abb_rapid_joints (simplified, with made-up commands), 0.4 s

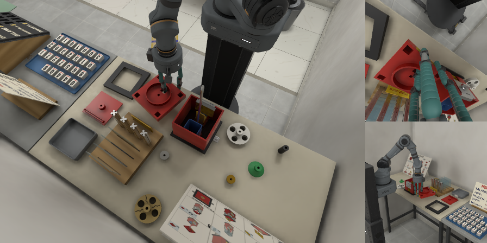R joints -50 96 37 126 -5 20 54, 372 -94 71, 0 0 -100, -97 26 0, 51. Torso joints 854. Base. Camera 755 191 754, -35 -21 -91, -50 86 -1
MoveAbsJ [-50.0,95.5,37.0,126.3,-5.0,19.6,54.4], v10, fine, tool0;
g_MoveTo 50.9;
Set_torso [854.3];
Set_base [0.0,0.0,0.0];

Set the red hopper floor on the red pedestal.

MoveAbsJ [-47.3,89.1,19.5,125.7,-10.1,40.4,48.0], v300, fine, tool0;
g_MoveTo 41.8;
